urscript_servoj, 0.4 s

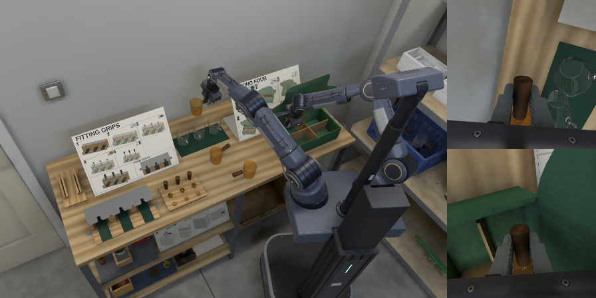R joints -32 63 20 81 -62 55 -25, 491 146 968, 34 -1 -94, 90 30 32, 19. L joints 31 46 6 51 -26 56 -79, 610 557 1027, 28 18 -94, -80 -51 -33, 19. Torso joints 590. Base. Camera -771 652 2323, 63 -9 -77, -8 -100 5
servoj([-0.5537, 1.1032, 0.3447, 1.4072, -1.0745, 0.9541, -0.4376]) # right
rq_move(210) # right
servoj([0.5383, 0.7949, 0.1011, 0.8924, -0.4618, 0.9773, -1.3724]) # left
rq_move(210) # left
set_torso([0.590])
set_base([0.000, 0.000, 0.0000])

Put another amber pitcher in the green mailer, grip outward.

servoj([-0.5563, 1.1976, 0.2890, 1.3954, -1.1281, 0.8666, -0.3809]) # right
rq_move(255) # right
servoj([0.5373, 0.7939, 0.1002, 0.8937, -0.4630, 0.9772, -1.3716]) # left
rq_move(254) # left
set_base([0.000, 0.000, -0.0005])
